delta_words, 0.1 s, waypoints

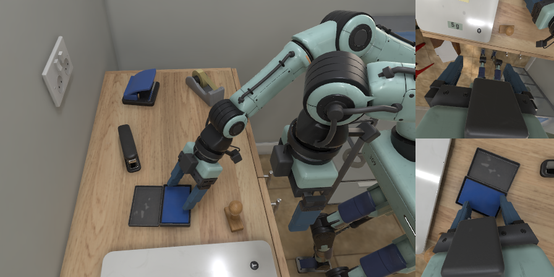R -45 639 404, -45 85 -29, -54 0 84, 67. L 149 437 274, 0 100 0, -9 0 100, 94. Camera 673, 2 74 67, 100 -3 0

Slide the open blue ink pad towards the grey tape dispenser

R right 55 down 4 away 80 cw 1 L right 0
